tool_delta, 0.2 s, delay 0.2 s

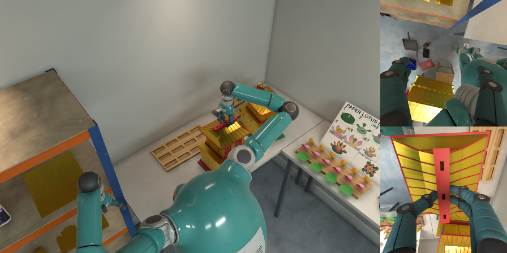R 122 1188 1200, -2 100 1, -60 -2 80, 17, tips 0 -18 145, 12 17 146, -12 17 146. L -366 1068 594, 0 100 0, 73 0 68, 126, tips 0 75 145, 12 -74 147, -12 -74 147. Base. Camera 2268, -4 71 71, 100 5 0

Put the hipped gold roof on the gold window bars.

R500501503499498500485t500510497i500493498m500493497 L500500500 B500500500
